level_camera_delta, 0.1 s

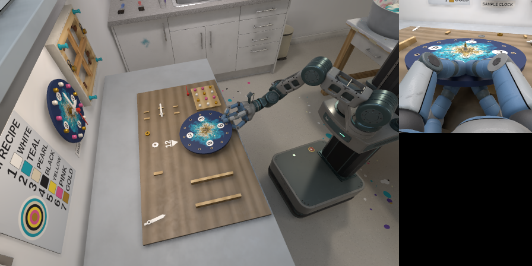R 75 771 701, -89 5 -45, -29 71 65, 10, tips 0 -9 154, 9 0 155, 0 20 154, -20 0 153. Base. Camera 839, -5 77 63, 100 6 0

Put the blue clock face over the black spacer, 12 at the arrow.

R500505500506500488490t502528477i459496457m506469480r529494483 B500500500
